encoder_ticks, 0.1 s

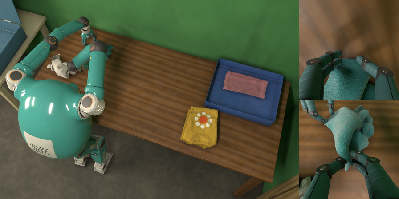R joints 122 14 -118 104 -126 64 43, 470 61 50, 63 0 -78, 3 -100 2, 0, tips 0 -8 147, 12 5 148, -12 5 148. L joints 99 21 -108 23 -59 72 -13, 653 147 18, -1 0 -100, 85 -53 -1, 32, tips 0 25 145, 12 -24 147, -12 -24 146. Torso joints 452. Base. Camera -471 -795 1775, 42 18 -89, 34 -94 -3
3440,2203,707,3231,618,2774,2532,0,0,-8,147,12,5,148,-12,5,148,3178,2285,815,2311,1378,2864,1899,32,0,25,145,12,-24,147,-12,-24,146,452,0,0,2048

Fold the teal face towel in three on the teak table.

3439,2203,706,3230,617,2774,2531,0,0,20,130,12,-16,136,-12,-16,137,3176,2284,815,2311,1378,2860,1898,33,0,25,146,12,-24,147,-12,-24,147,452,0,0,2048
